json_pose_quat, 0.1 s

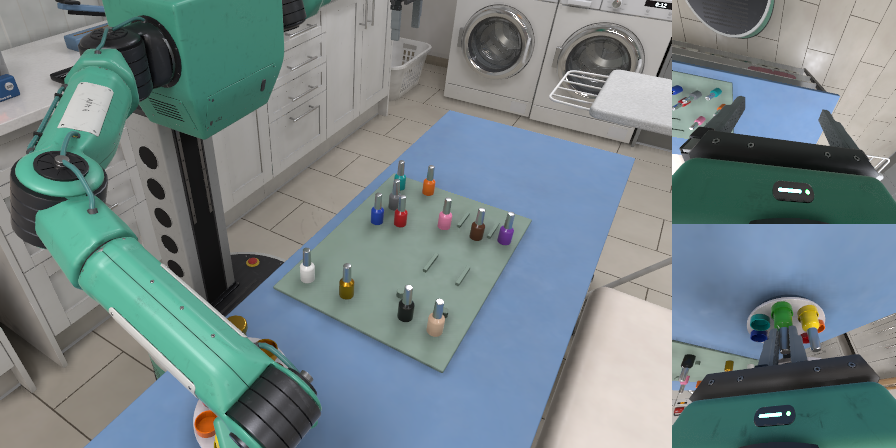R 603 -553 83, -39 28 -88, -58 -82 0, 15. L 338 421 310, 1 0 -100, 0 100 0, 110. Base. Camera 881 -823 721, -41 68 -61, 86 52 1
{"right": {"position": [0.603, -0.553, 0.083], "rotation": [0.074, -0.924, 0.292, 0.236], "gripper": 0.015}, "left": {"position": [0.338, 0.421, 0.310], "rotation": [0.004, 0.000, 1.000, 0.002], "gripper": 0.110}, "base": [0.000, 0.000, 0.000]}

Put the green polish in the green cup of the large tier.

{"right": {"position": [0.601, -0.551, 0.079], "rotation": [0.069, -0.931, 0.293, 0.207], "gripper": 0.000}}
